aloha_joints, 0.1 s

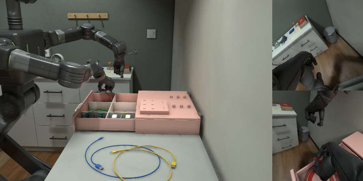R joints 77 7 -95 94 -126 48 -112, 394 190 878, -25 29 -93, 80 60 -3, 1, tips 18 35 106, 20 57 108, 6 45 63, -10 43 56, -22 42 51. L joints 105 50 -117 94 -99 92 -41, 484 352 919, 1 -20 -98, 10 -97 20, 15, tips 17 -26 106, 17 -68 108, 7 -44 74, -10 -40 66, -21 -40 59. Torso joints 297. Base. Camera 636 -1157 1324, -4 95 -31, 100 4 0
[1.839, 0.868, -2.039, 1.637, -1.731, 1.605, -0.720, 0.15, 0.017, -0.026, 0.106, 0.017, -0.068, 0.108, 0.007, -0.044, 0.074, -0.010, -0.040, 0.066, -0.021, -0.040, 0.059, 1.353, 0.115, -1.658, 1.632, -2.200, 0.835, -1.956, 0.01, 0.018, 0.035, 0.106, 0.020, 0.057, 0.108, 0.006, 0.045, 0.063, -0.010, 0.043, 0.056, -0.022, 0.042, 0.051, 0.297, 0.000, 0.000, 0.000]

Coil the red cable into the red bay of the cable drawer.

[1.839, 0.870, -2.040, 1.637, -1.732, 1.604, -0.723, 0.16, 0.017, -0.026, 0.106, 0.017, -0.068, 0.108, 0.007, -0.044, 0.074, -0.010, -0.040, 0.066, -0.021, -0.040, 0.059, 1.401, 0.191, -1.723, 1.661, -2.051, 0.777, -2.225, 0.00, 0.019, 0.044, 0.101, 0.021, 0.048, 0.103, 0.006, 0.045, 0.063, -0.010, 0.043, 0.056, -0.022, 0.042, 0.051, 0.297, 0.000, 0.000, 0.000]
